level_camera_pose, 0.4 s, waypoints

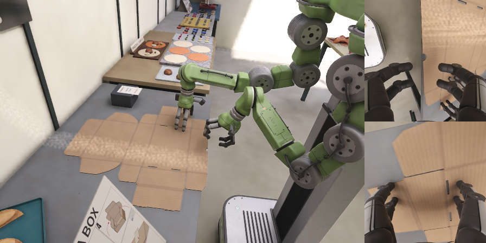R 55 681 968, -1 100 0, -29 0 -96, 126, tips 18 -70 146, 18 72 147, -18 71 147, -18 -70 147. L 175 647 783, -45 89 7, -88 -45 13, 46, tips 18 31 130, 18 -31 131, -18 -31 131, -18 31 131. Base. Camera 697, 4 58 81, 100 -7 0
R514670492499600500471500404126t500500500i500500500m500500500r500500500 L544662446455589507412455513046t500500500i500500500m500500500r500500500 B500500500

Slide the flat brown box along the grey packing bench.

R513667491500600501472500404121t501500500i500495501m500498501 Lt500501500i500499500m500499500
